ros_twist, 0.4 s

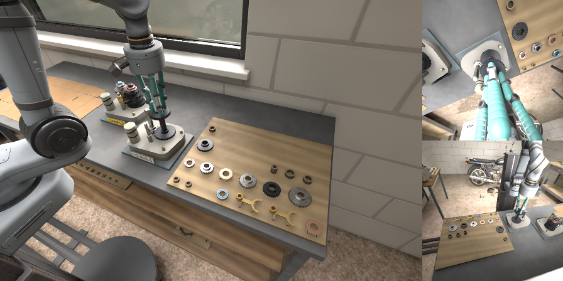R 447 -170 166, -1 0 -100, 29 -96 -1, 28. Base. Camera 27 -577 557, 63 33 -70, 43 -90 -4

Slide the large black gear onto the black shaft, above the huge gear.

twist: {linear: {x: -0.001, y: 0.001, z: -0.129}, angular: {x: 0.00, y: 0.00, z: 0.00}}
gripper: {position: 0.018}
cmd_vel: {linear: {x: 0.000, y: 0.000}, angular: {z: 0.000}}
